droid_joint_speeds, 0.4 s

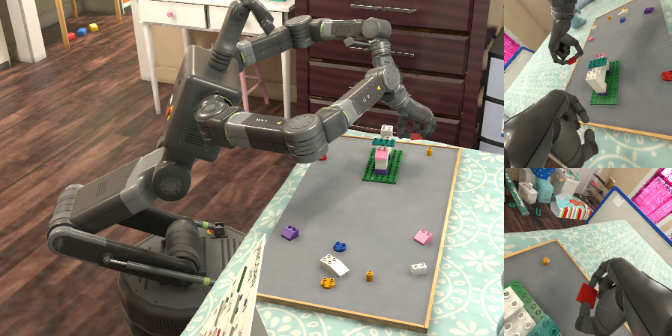R joints 130 51 -91 93 75 -73 48, 680 -261 125, 1 4 -100, 100 -5 1, 15, tips 17 25 107, 17 67 108, 7 43 65, -10 41 57, -21 40 53. L joints 126 19 -87 67 119 -70 -28, 640 -9 134, -8 -2 -100, -22 97 0, 3, tips 18 -34 106, 18 -61 108, 7 -43 74, -10 -40 66, -22 -39 60. Torso joints 50. Base. Camera 147 -1902 1000, 4 87 -49, 100 -7 -5

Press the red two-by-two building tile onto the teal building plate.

[0.08, 0.03, -0.02, 0.69, -0.18, -0.50, 1.21, 0.99, 0.000, 0.000, 0.000, 0.000, 0.000, 0.000, 0.000, 0.003, -0.004, -0.002, 0.002, -0.001, 0.000, 0.000, 0.000, 0.00, 0.00, 0.00, -0.01, 0.00, 0.00, 0.00, 0.97, 0.000, 0.000, 0.000, 0.000, 0.000, 0.000, 0.000, 0.000, 0.000, 0.000, 0.000, 0.000, 0.000, 0.000, 0.000, 0.001, 0.000, 0.000, 0.000]
